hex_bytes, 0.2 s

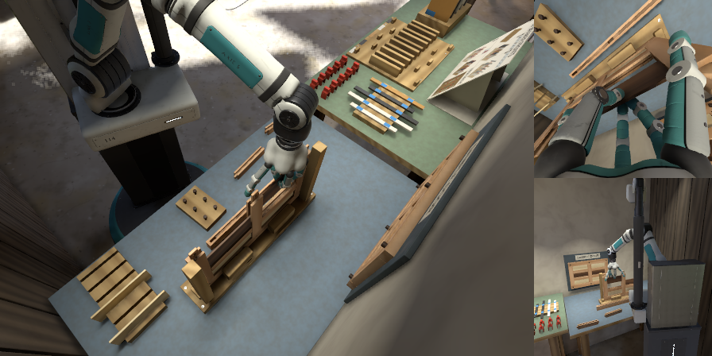R 67 682 424, -4 100 -3, 73 0 -68, 3, tips 0 -10 147, 94 -31 143, 6 7 147, -6 7 147, -89 -29 145. Base. Camera 934, 4 85 53, 100 -5 0

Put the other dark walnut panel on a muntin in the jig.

8087FB964800800800FFF8008008008008008007FD811809800800800800800800800800800
